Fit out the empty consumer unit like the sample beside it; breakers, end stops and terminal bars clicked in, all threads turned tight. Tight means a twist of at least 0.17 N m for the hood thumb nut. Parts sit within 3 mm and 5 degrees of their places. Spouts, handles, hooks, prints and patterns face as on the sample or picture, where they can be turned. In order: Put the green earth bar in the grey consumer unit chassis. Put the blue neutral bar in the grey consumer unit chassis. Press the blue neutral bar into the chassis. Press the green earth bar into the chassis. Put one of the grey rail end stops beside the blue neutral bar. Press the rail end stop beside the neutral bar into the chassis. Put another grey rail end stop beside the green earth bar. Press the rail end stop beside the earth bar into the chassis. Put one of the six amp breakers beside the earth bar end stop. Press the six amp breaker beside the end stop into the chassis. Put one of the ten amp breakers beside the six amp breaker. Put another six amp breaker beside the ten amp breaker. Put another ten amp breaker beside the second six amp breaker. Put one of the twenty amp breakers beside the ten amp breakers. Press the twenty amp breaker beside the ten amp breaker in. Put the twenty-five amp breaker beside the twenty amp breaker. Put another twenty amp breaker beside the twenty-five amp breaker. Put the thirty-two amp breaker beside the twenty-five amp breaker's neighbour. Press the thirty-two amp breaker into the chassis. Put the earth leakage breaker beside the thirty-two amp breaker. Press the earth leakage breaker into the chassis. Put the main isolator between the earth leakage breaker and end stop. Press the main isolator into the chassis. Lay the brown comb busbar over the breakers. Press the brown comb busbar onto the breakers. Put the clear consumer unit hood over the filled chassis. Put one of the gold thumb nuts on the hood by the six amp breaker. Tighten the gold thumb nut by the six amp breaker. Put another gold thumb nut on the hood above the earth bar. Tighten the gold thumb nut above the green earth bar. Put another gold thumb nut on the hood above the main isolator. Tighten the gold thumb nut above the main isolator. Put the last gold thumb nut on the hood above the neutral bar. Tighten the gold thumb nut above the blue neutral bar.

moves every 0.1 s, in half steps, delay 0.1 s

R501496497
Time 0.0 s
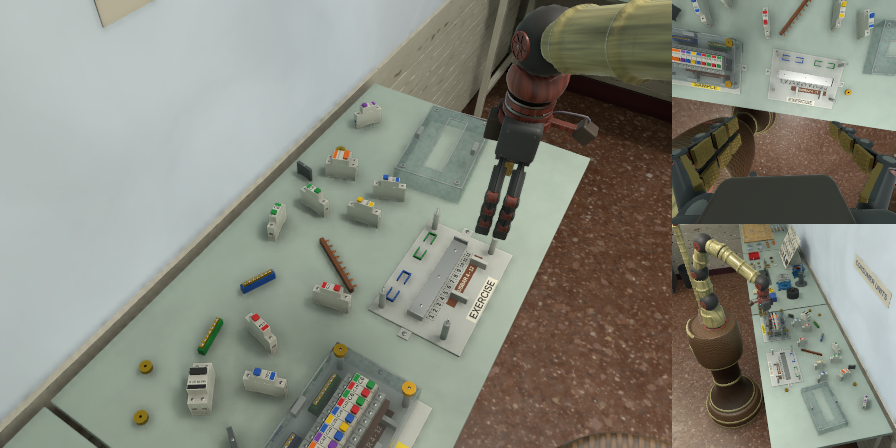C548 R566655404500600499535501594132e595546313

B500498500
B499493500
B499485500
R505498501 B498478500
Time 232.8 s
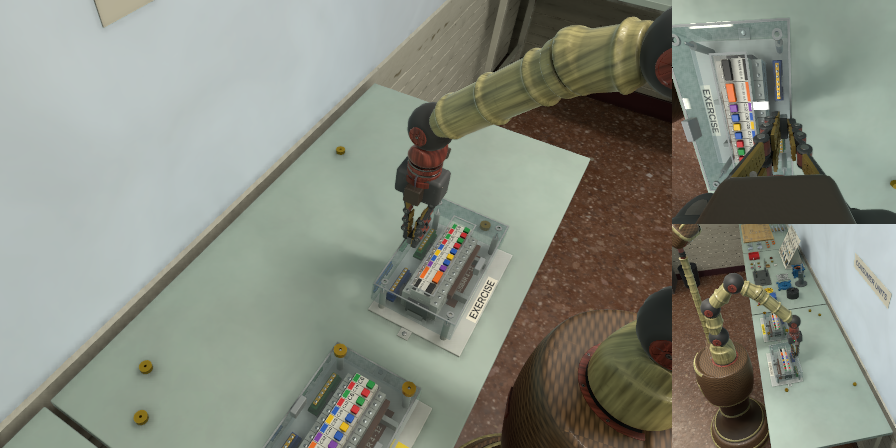C548 R543716442500600500415500553011e600578387

R501514497
R502512499
R502510499
R503512498
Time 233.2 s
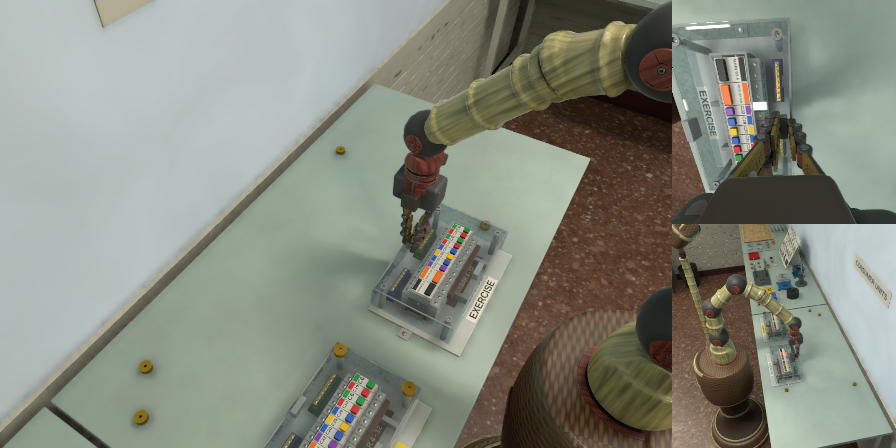C548 R543721442502600499415502553011e598580389

R501512497
R501510497
hold
hold
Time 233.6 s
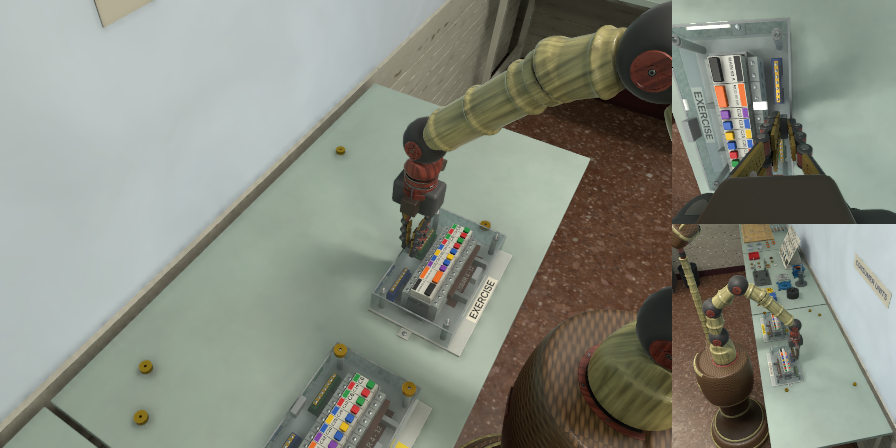C548 R543724442502600499416502553011e596582390

hold
hold
hold
R502496499
hold
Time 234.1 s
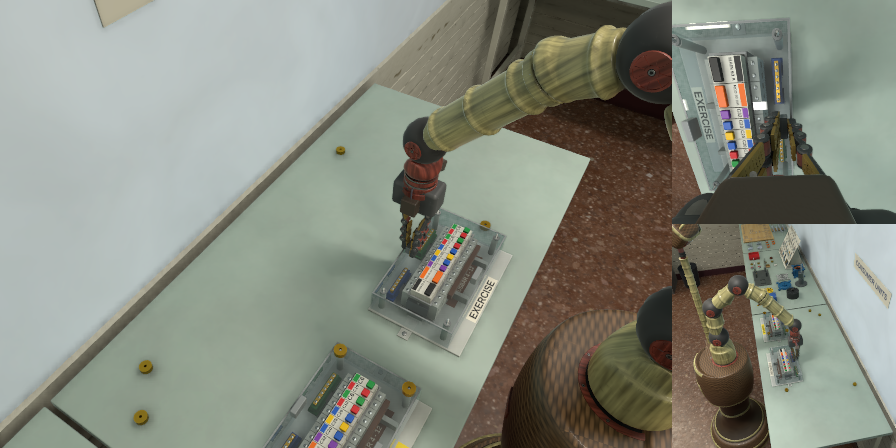C548 R543724442502600499416502553011e596582391

R503496501
hold
hold
hold
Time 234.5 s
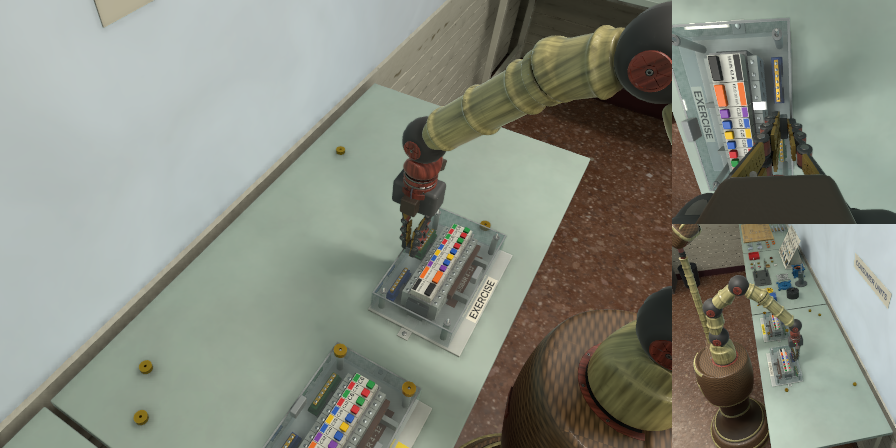C548 R543724442502600499416502553011e596582391

R501496497501500502514
hold
hold
hold
hold
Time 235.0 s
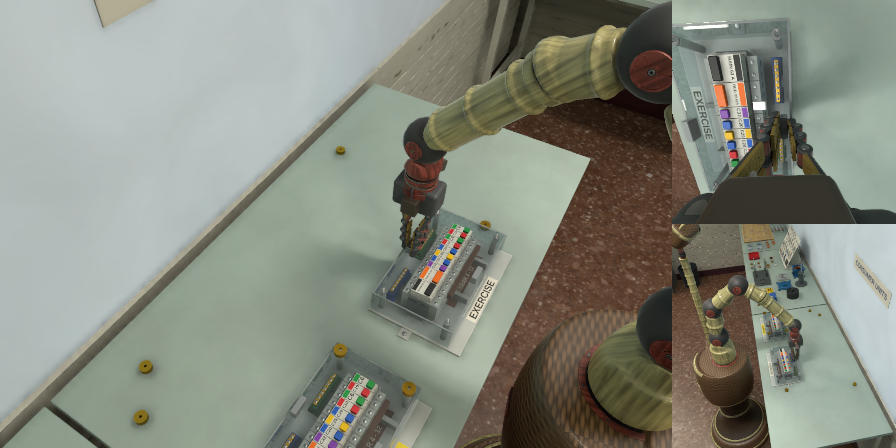C548 R543724442502600499416502553013e596582391

hold
hold
hold
R502478499
